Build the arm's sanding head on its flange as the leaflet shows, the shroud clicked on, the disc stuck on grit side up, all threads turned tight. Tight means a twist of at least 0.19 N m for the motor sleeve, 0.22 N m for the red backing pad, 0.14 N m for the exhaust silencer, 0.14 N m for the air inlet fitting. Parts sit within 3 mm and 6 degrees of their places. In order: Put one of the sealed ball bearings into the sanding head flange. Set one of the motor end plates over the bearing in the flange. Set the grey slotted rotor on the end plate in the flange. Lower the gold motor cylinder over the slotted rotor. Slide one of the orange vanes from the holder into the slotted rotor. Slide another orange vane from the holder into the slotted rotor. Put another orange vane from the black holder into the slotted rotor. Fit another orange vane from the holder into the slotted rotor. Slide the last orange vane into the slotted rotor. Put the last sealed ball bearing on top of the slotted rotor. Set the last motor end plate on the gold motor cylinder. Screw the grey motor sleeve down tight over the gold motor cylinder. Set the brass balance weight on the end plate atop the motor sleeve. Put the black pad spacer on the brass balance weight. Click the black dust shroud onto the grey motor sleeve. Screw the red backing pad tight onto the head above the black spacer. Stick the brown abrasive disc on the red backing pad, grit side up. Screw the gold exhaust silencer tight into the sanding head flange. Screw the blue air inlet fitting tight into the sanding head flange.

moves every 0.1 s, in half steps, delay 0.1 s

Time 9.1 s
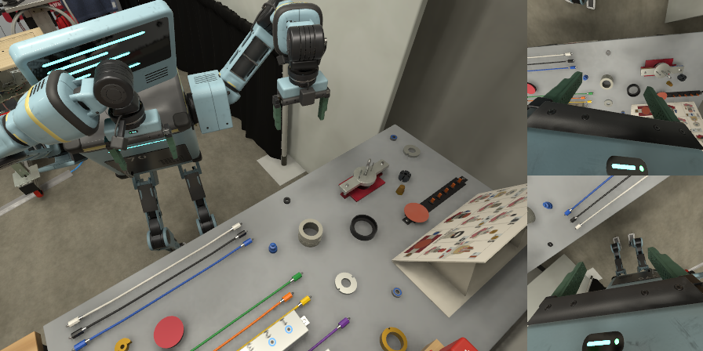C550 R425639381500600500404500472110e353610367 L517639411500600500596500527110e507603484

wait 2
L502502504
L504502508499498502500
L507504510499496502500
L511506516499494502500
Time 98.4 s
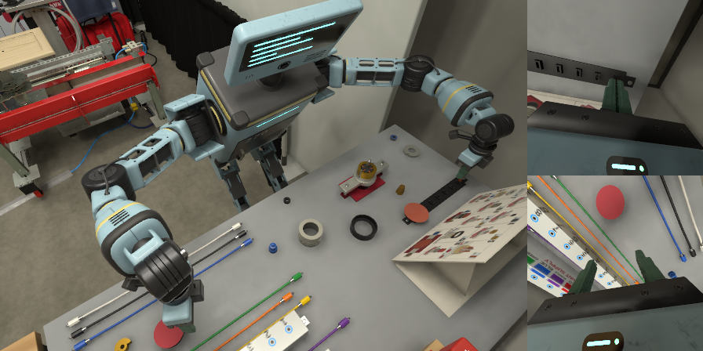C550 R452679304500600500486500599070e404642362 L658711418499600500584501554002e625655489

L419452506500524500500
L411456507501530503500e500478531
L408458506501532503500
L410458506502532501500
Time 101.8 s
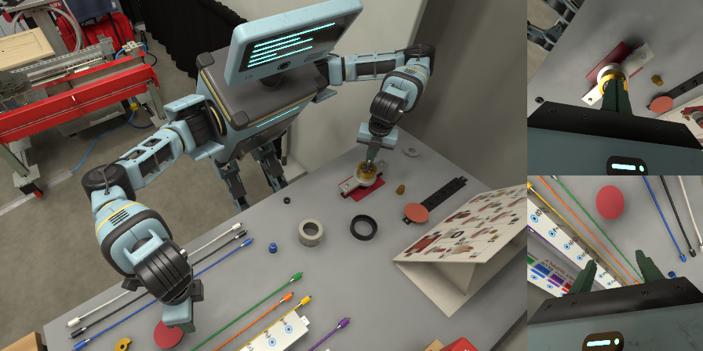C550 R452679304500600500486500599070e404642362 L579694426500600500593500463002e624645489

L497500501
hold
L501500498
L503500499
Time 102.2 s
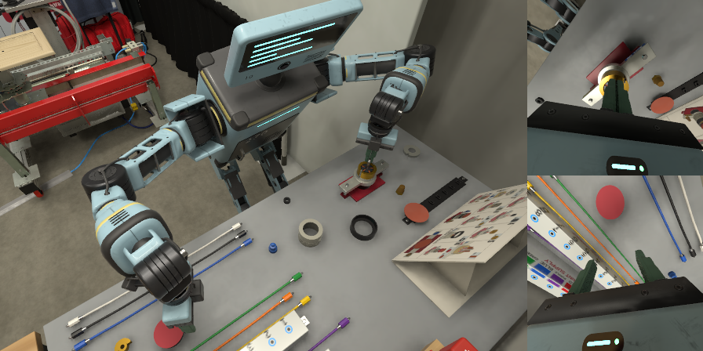C550 R452679304500600500486500599070e404642362 L579694426500600500593500463002e624645488

L504500500
L505500498
hold
L500500500
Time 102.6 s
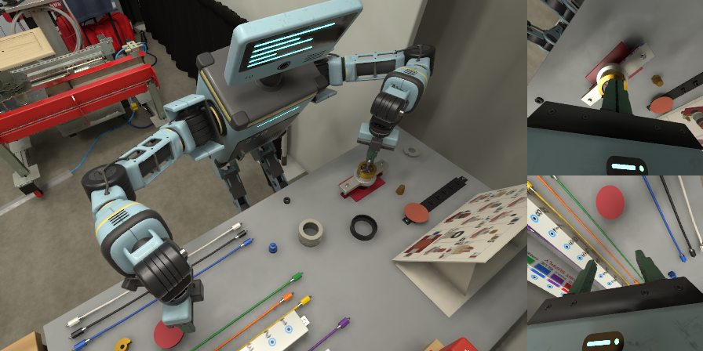C550 R452679304500600500486500599070e404642362 L579694425500600500593500463002e624645489

L497502501e498494499
Le498494499
L498502499
hold
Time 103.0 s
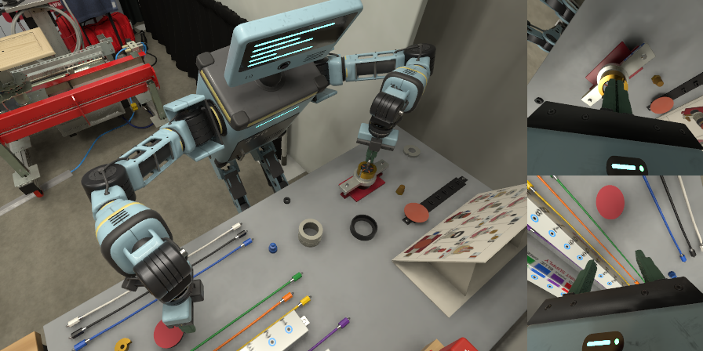C550 R452679304500600500486500599070e404642362 L579695426500600500593500463002e624644489

L500502500
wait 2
L500506500
L500512500
L500516500
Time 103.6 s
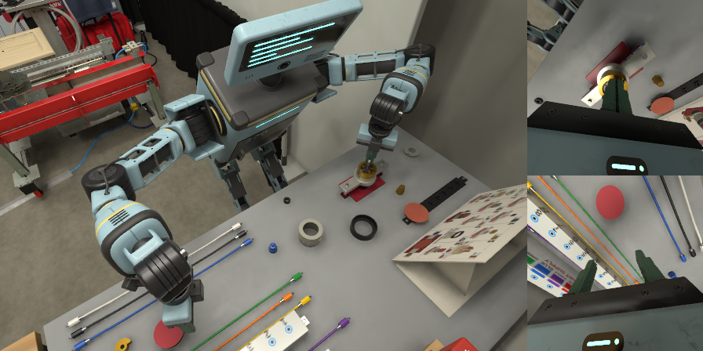C550 R452679304500600500486500599070e404642362 L579695425500600500593500463002e624645488

L500514500
L499508502
L499502502500500500510
L500500500500500500507
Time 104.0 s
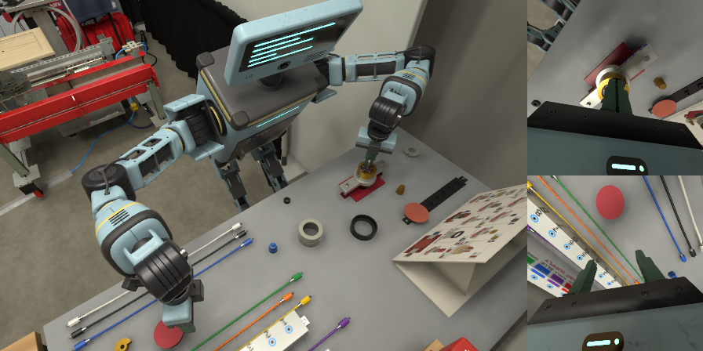C550 R452679304500600500486500599070e404642362 L579698425500600500593500463002e624646488

hold
hold
L503496499
L500476500
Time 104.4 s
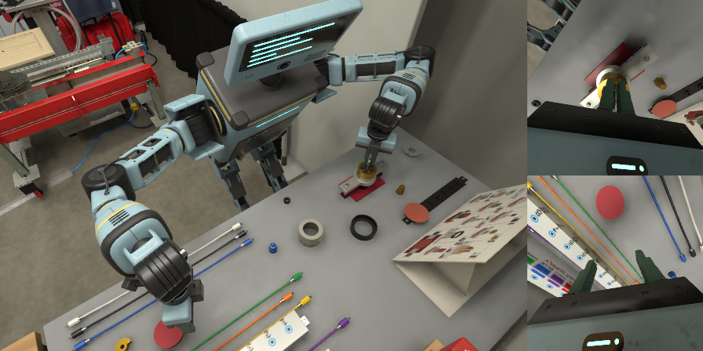C550 R452679304500600500486500599070e404642362 L579698426500600500593500463008e624646488

L500452500
L504432497
L513426493e492464503
L533444483
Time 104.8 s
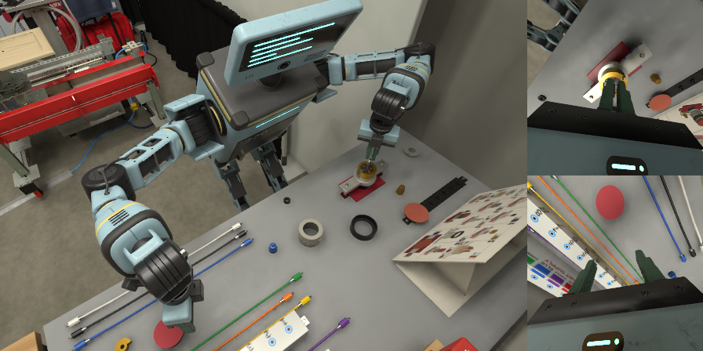C550 R452679304500600500486500599070e404642362 L579689425500600500593500463008e623642489

L551466474
L548482475
L536488482
L518494491
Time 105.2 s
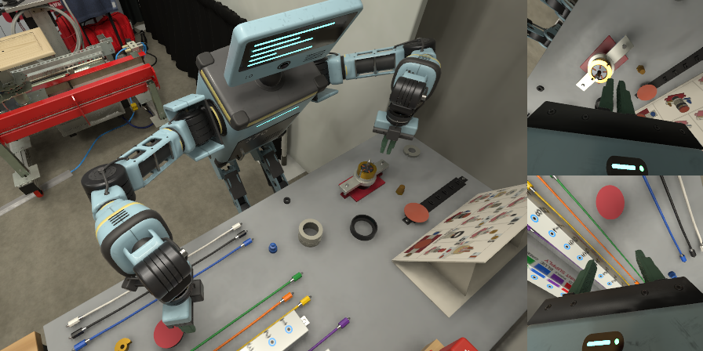C550 R452679304500600500486500599070e404642362 L588680421500600500593500463008e622639489

hold
hold
hold
B499498500
B496494500
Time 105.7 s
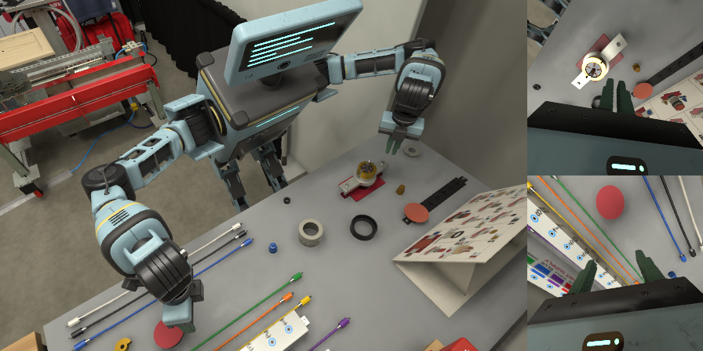C550 R452679304500600500486500599070e404642362 L590679420500600500593500463008e622639488

B492488500
B489482500
B485477500
B482473500
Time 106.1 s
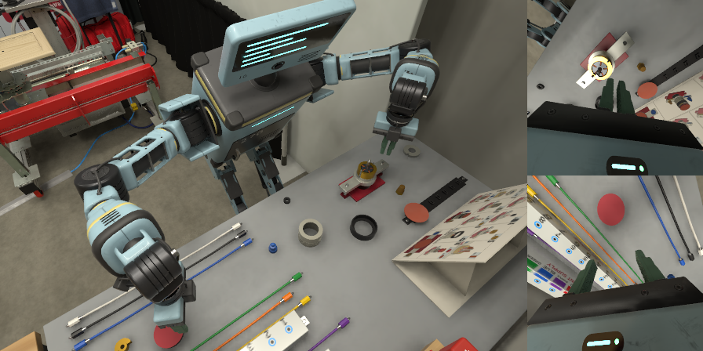C550 R447679304500600500486500599070e398642362 L585679420500600500593500463008e617639488

B480469501
B479466501
B478466500
B478466500
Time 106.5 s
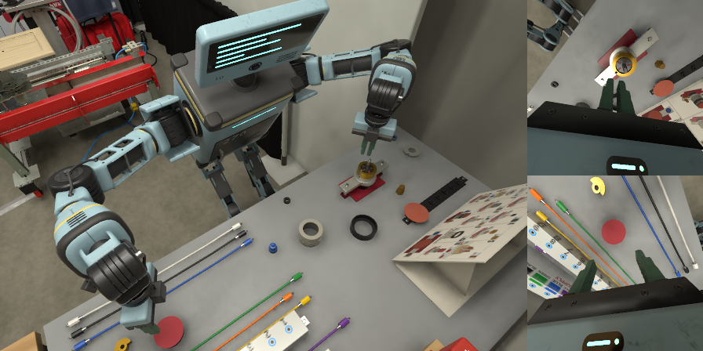C550 R431679304500600500486500599070e382642362 L569679419500600500593500463008e601639488

B479468500
B481471500
B483475500
B486479500
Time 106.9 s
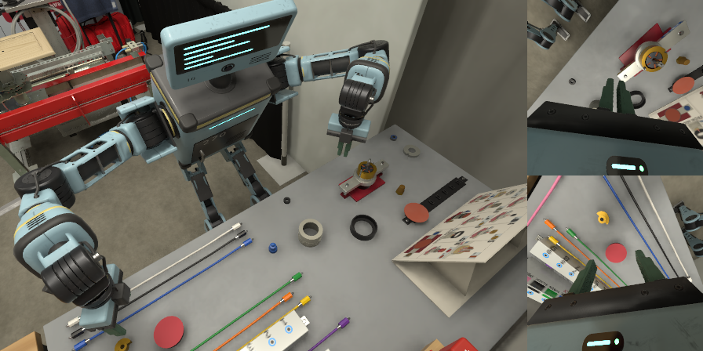C550 R415679304500600500486500599070e365642361 L553679419500600500593500463008e584639488

B490484500
B494490500
hold
hold
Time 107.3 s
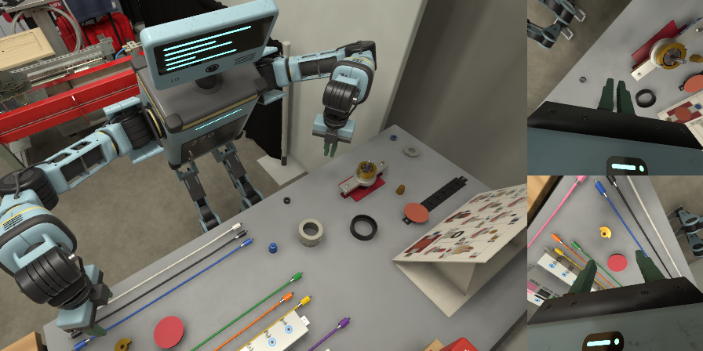C550 R405679303500600500486500599070e356642361 L543679419500600500593500463008e575639488

hold
hold
hold
E502499
